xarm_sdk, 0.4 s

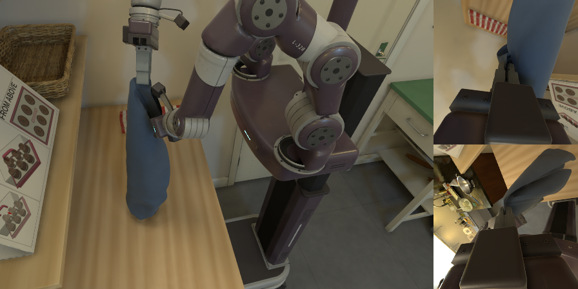R 411 -9 1357, 16 55 -82, -23 -79 -58, 4. L 381 -20 1206, 24 -75 -61, 95 30 0, 9. Base. Camera 419 595 1755, -23 -66 -72, -97 25 7
right.set_servo_cartesian([410.8, -8.6, 1357.4, -144.9, -0.1, -16.1])
right.set_gripper_position(33)
left.set_servo_cartesian([380.7, -20.5, 1205.8, -180.0, 52.1, 107.8])
left.set_gripper_position(80)
base.move(0.0, 0.0, 0.0)

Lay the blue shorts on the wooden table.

right.set_servo_cartesian([409.3, -10.7, 1356.0, -143.3, 3.9, -20.3])
right.set_gripper_position(0)
left.set_servo_cartesian([379.1, -6.7, 1205.9, -181.9, 49.0, 105.7])
left.set_gripper_position(64)
